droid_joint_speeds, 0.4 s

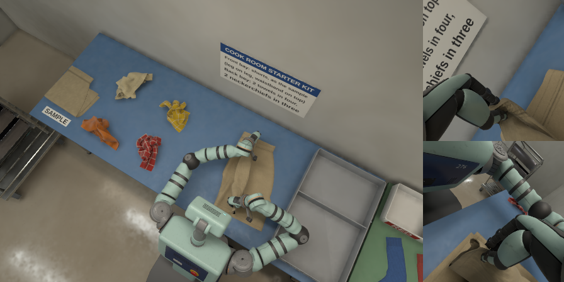R joints 94 59 -33 129 145 -95 28, 361 -58 131, -9 -1 -100, -13 99 0, 0, tips 12 25 104, 18 37 104, 3 39 105. L joints 104 29 -50 68 61 -93 72, 757 17 101, 28 10 -95, -95 15 -27, 0, tips 14 -24 104, 18 -37 104, 4 -34 103. Torso joints 88. Base. Camera 132 -111 1707, 28 19 -94, 51 -86 -2

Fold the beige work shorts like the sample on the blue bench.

[-0.35, 0.12, 0.13, 0.07, 0.05, -0.07, -0.21, 1.00, 0.000, 0.000, 0.000, 0.000, 0.000, 0.000, 0.000, 0.000, 0.000, 0.00, -0.15, -0.09, -0.12, -0.16, 0.04, 0.06, 1.00, 0.000, 0.000, 0.000, 0.000, 0.000, 0.000, 0.000, 0.000, 0.000, 0.002, 0.000, 0.000, 0.000]
